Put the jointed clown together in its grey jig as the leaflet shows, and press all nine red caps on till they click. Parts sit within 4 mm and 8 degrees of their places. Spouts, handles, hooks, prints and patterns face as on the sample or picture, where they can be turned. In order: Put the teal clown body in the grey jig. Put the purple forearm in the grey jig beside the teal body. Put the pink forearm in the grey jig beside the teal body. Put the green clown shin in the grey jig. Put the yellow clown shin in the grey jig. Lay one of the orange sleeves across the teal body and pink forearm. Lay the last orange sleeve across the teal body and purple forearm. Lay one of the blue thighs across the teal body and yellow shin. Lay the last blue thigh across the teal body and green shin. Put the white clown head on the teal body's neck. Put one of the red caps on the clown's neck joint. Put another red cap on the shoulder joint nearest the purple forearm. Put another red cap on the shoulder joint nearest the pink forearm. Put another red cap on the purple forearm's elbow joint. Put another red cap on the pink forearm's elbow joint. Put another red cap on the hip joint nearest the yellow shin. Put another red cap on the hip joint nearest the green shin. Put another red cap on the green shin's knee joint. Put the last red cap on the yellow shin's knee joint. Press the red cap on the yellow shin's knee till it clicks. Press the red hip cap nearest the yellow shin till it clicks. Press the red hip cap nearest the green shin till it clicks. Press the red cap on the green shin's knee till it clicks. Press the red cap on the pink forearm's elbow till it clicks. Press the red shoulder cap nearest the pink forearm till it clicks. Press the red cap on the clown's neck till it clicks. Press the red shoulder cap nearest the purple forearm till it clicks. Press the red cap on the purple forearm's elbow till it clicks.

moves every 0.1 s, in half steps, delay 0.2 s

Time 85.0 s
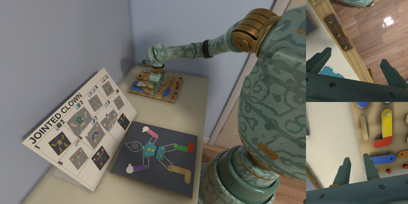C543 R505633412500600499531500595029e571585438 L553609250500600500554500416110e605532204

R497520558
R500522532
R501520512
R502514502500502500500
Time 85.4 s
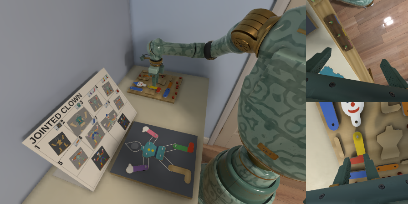C543 R503636431500600500532500595029e575586438 L553609250500600500554500416110e605532204

hold
R500502500
hold
hold
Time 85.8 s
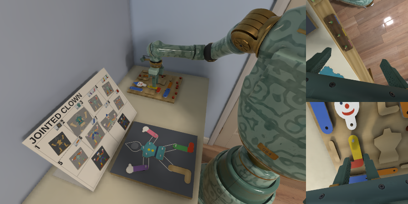C543 R503639432501600500533500595029e575588436 L553609250500600500554500416110e605532204

hold
R502504500
R502510500e502512490
R500516500
R500520500
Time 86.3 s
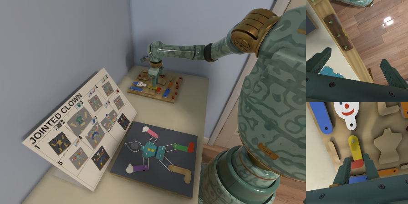C543 R503640432501600500533500595029e575588436 L553609250500600500554500416110e605532204

R500518500
R502516500
R502512500
R500508500
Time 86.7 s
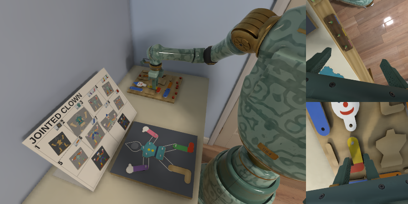C543 R503644432501600500533500595029e575591434 L553609250500600500554499416110e605532204

hold
hold
R502500500500500502497
R502500500500500502496
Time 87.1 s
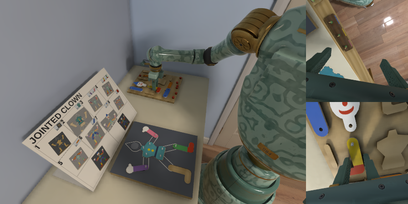C543 R503645432501600500533500595029e575592433 L553609250500600500554500416110e605532204

R500498500502500500497
hold
R500500500500500500497
hold
